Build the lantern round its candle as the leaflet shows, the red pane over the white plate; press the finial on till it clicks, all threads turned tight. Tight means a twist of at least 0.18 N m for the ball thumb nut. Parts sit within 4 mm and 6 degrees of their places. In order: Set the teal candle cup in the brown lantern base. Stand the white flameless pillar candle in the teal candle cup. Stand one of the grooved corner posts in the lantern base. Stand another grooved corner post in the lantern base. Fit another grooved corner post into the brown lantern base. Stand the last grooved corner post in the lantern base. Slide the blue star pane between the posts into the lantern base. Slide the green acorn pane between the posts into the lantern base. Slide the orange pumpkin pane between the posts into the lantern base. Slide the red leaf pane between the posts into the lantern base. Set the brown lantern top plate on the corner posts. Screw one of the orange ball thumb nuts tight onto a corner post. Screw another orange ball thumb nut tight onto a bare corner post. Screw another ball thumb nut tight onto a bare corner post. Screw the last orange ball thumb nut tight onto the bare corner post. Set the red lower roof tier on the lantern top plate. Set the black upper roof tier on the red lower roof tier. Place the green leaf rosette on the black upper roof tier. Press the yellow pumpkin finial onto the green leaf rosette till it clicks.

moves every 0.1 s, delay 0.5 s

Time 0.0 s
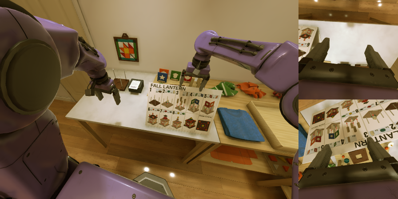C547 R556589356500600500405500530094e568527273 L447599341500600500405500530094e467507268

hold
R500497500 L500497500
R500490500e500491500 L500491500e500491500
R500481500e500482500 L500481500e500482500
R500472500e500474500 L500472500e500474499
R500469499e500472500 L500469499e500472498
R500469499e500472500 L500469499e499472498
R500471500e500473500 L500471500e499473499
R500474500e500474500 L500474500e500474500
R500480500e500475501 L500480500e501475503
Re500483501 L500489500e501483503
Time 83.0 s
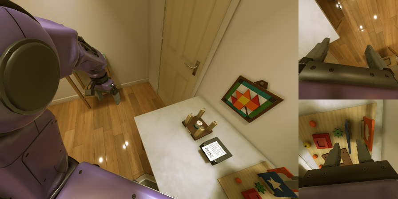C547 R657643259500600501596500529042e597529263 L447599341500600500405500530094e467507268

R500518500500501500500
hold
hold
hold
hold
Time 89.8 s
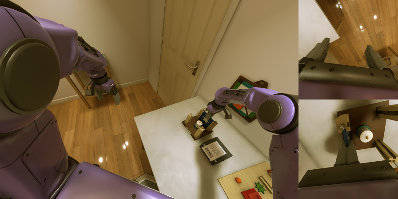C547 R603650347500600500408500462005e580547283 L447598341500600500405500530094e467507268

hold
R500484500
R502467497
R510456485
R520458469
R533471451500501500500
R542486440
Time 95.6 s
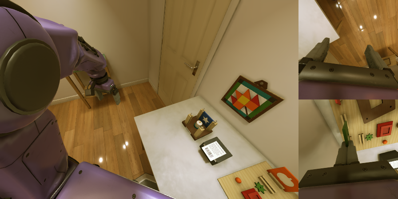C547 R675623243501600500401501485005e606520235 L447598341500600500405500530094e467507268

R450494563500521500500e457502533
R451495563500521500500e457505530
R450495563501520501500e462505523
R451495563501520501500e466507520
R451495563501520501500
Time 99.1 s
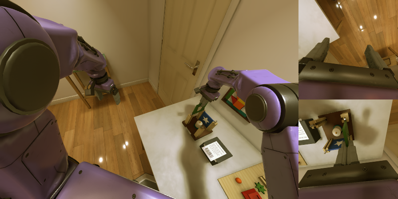C547 R585625355500600500462500592005e563536281 L447598341500600500405500530094e467507268

R500536500
R500544500
R500548500
R500547500
R500537500
R500526500
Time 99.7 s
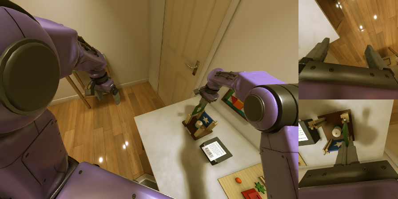C547 R585628355500600500462500592005e563538282 L447598341500600500405500530094e467507268

R500513500
hold
R500501500
hold
hold
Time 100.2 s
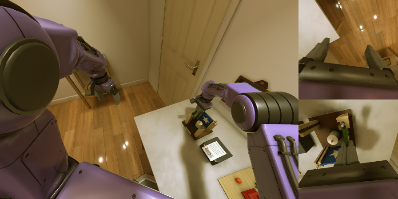C547 R585647355500600499462501592005e565548286 L447598341500600500405500530094e467507268

R500500500500500500521
hold
hold
hold
hold
hold
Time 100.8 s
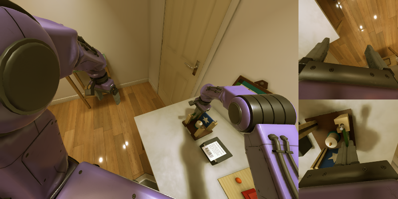C547 R585650355500600500462500592005e565550287 L447598341500600500405500530094e467507268

hold
R500483500
R503468497500499500500
R516460483500493500500
R532465465500485500500
R547474451500479500500
R555482444500476501500
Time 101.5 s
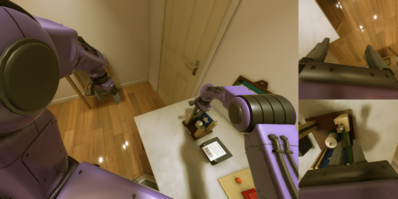C547 R585650355500600500462500592026e565550287 L447598341500600500405500530094e467507268

R558491440499475501500
R558496440499474500500
R557501439499474500500
R557504439499474500500
R557506439499474500500
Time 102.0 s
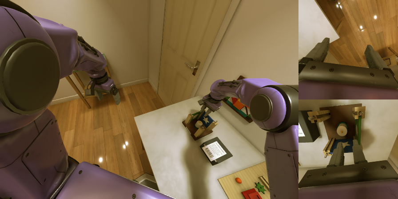C547 R594637346501600501449500586026e569536280 L447598341500600500405500530094e468507268

R558508440499475500500
R558508440500475499500
R558508440500475499500
R557508440500474499500
R557508440499474500500
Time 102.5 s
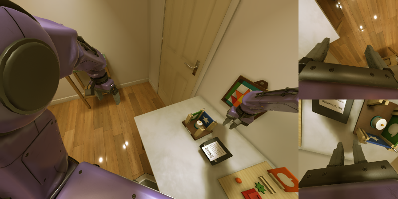C547 R618635321500600501421499561026e586525266 L447598341500600500405500530094e467507268

R557508440499474500500
R558508440499475500500
R556508442499476499500
R552507446500478499500
R541506458500482499500
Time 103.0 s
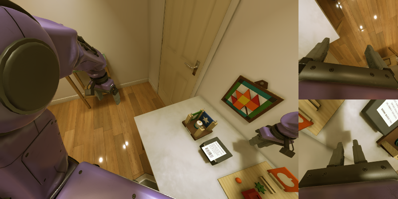C547 R642638296500600501404500528026e604525249 L447598341500600500405500530094e467507268

R529504470500487499500
R516502484
R507500493
hold
hold
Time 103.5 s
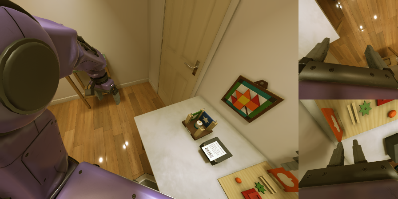C547 R666641271499600500400499491026e618531230 L447598341500600500405500530094e467507268

hold
hold
R500515500499497500500
R500529501499495500500
R500535501
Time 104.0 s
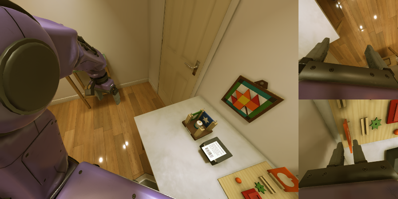C547 R674643263500600500402500480026e621535224 L447598341500600500405500530094e467507268

R500530500
R500518500
hold
hold
hold
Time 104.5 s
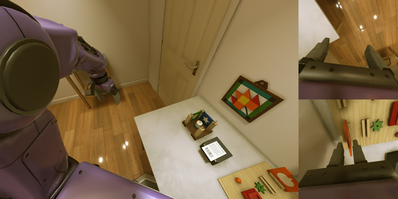C547 R674648263500600499403500476026e623537225 L447598341500600500405500530094e467507268

hold
hold
R500500500500500500474
hold
hold
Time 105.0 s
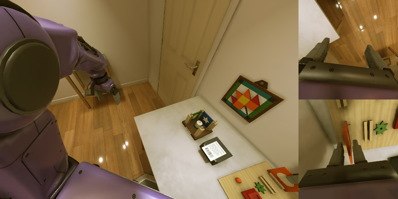C547 R674654263500600499403500475026e625542227 L447598341500600500405500530094e467507268

hold
R500493500
R500482500
R496471503500497500500
R488463509500493500500
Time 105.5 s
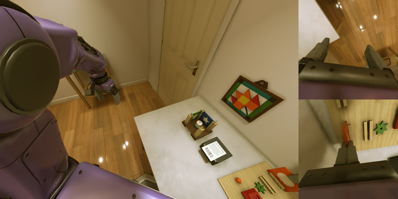C547 R674654263500600499403500475005e625542227 L447598341500600500405500530094e467507268

R475463520500486500500
R460467533500477501500
R448473542500470501500
R442476546500466501500
R440476547500465501500
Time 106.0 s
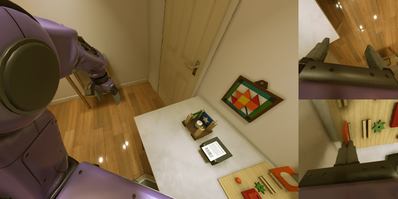C547 R673648264500600500404500474005e623539226 L447598341500600500405500530094e467507268

R440476548500464501500
R440476548500464501500
R440477548500464500500e489491512
R440477548501465500500
R439476549501465501500
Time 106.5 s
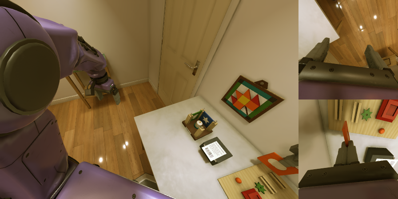C547 R655635278500600500420500440005e615528227 L447598341500600500405500530094e467507268

R440476548500465501500
R440476548500465501500
R440477548500465501500
R440478549501465501500
R444482545501467501500
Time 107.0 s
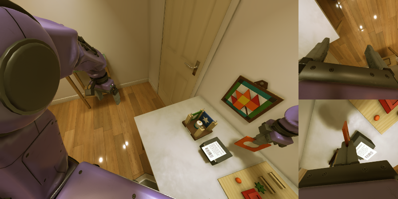C547 R629625299501600500461500408005e609522233 L447598341500600500405500530094e467507268

R452487539501472501500
R465492528501480501500
hold
R493499506
R499500501500499500500
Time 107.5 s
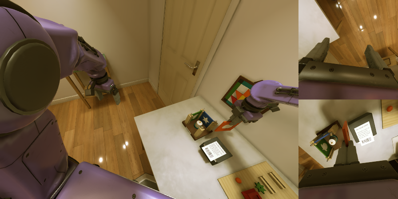C547 R604615319500600499512499401005e603522244 L447599341500600500405500530094e467507268

hold
R500500500500500500500
R501501501
R505509502500498500500
R510518503500495500500
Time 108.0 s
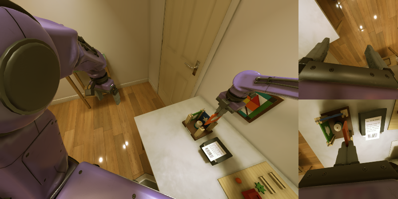C547 R593613328500600500534500406005e600523252 L447599341500600500405500530094e467507268

R509526503
R505529502
R502525501
R500517500
R500509500
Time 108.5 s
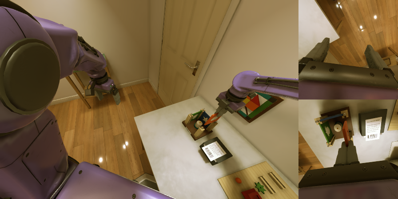C547 R594614329500600500535500406005e600524253 L447599341500600500405500530094e467507268

hold
hold
hold
R500511499
R500522499
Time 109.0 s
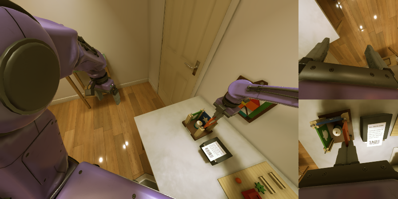C547 R595624330500600500538500408005e602528256 L447599341500600500405500530094e467507268

R500536499
R500544500
R500548500
R500547500
R500537500
R499526500
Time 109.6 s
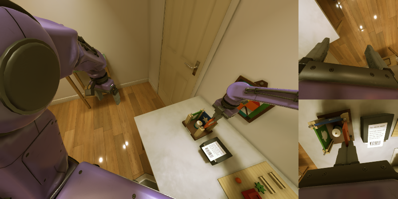C547 R596628330500600500538500408005e602530258 L447598341500600500405500530094e467507268

R499513500
hold
R500501500
hold
hold
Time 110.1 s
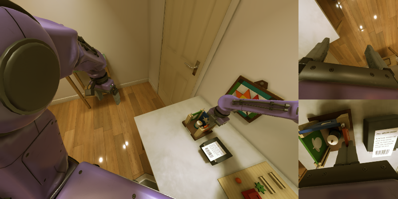C547 R595647329500600499538499408005e602538266 L447599341500600500405500530094e467507268

R500500500500500500521
hold
hold
hold
hold
hold
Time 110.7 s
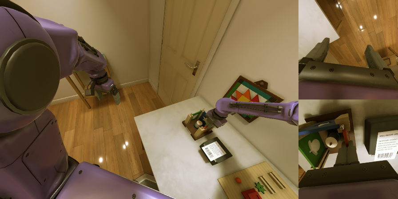C547 R595650330500600500538500408005e602540267 L447598341500600500405500530094e467507268

R500498500
R500485500
R502472497500501500500e504486485
R513468482500507500500
R526475464500513500500
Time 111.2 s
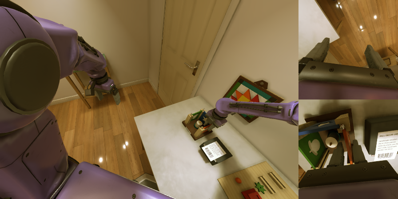C547 R595650330500600500538500408026e602540267 L447599341500600500405500530094e467507268

R538486449500519500500
R544495441500522500500
R547500438499524500500
R547502437499524500500
R547502436499524500500
